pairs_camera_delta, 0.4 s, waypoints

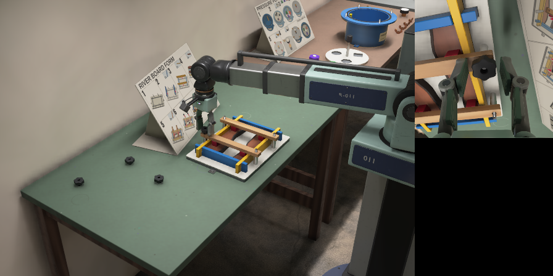R -7 -34 1756, 2 85 53, -73 -36 59, 42. Base. Camera 994, -1 -84 -54

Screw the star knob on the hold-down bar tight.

position x=-1 y=-1 z=+0 rotation rx=-0.8 ry=-48.1 rz=-30.5 | base forward=+0 left=+0 turn_left=+0.0
